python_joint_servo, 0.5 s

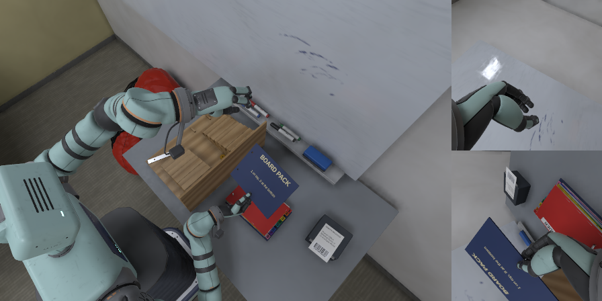R joints 21 28 -36 128 -13 -89 -107, 508 -188 987, 88 -3 47, 45 -28 -85, 0, tips 14 34 104, 18 44 105, 4 43 105. L joints 122 15 -34 67 67 -102 63, 538 -132 1405, 63 -8 -78, -66 46 -59, 15, tips 12 -25 104, 18 -53 106, 3 -53 105. Torso joints 230. Base. Camera 308 -381 1872, 26 37 -89, 73 -68 -8
right.servo_j([0.368, 0.497, -0.633, 2.226, -0.233, -1.555, -1.861])
right.gripper.move(0.000)
right.move_thumb(0.014, 0.034, 0.104)
right.move_index(0.018, 0.044, 0.105)
right.move_middle(0.004, 0.043, 0.105)
left.servo_j([2.133, 0.269, -0.601, 1.169, 1.173, -1.781, 1.094])
left.gripper.move(0.015)
left.move_thumb(0.012, -0.025, 0.104)
left.move_index(0.018, -0.053, 0.106)
left.move_middle(0.003, -0.053, 0.105)
torso.move(0.230)
base.move(0.000, 0.000, 0.000)

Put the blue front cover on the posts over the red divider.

right.servo_j([0.254, 0.457, -0.557, 2.246, 0.211, -1.727, -2.035])
right.move_thumb(0.018, 0.064, 0.087)
right.move_index(0.015, 0.023, 0.094)
right.move_middle(0.005, 0.034, 0.099)
left.servo_j([2.132, 0.269, -0.602, 1.168, 1.173, -1.780, 1.094])
left.move_index(0.018, -0.052, 0.105)
left.move_middle(0.003, -0.054, 0.105)
